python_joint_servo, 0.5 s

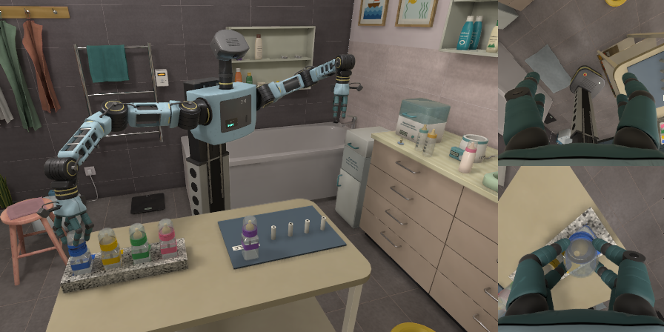R joints 68 117 -93 67 -66 61 -76, 182 -769 152, 20 -12 -97, -92 -37 -14, 29, tips 19 -22 130, 19 23 130, -19 22 131, -19 -23 131. L joints 130 70 -106 99 -73 110 -29, 428 363 369, 0 0 -100, 52 -86 0, 112, tips 19 66 131, 19 -66 131, -19 -66 131, -19 66 131. Torso joints 720. Base. Camera 1104 -968 757, -62 66 -42, 73 69 0
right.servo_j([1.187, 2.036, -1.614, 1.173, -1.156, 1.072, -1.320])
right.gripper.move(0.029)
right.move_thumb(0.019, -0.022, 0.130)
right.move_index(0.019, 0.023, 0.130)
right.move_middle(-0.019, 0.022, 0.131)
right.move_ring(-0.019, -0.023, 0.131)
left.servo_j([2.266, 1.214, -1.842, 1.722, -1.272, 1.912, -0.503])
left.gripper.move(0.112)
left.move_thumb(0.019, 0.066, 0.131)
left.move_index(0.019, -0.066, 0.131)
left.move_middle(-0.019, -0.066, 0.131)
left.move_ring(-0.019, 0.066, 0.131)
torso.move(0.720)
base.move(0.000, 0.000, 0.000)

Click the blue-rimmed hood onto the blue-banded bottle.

right.servo_j([1.107, 1.811, -1.508, 0.873, -1.214, 1.312, -1.346])
right.gripper.move(0.013)
right.move_thumb(0.019, -0.011, 0.127)
right.move_index(0.019, 0.005, 0.124)
right.move_middle(-0.019, 0.004, 0.124)
right.move_ring(-0.019, -0.004, 0.124)
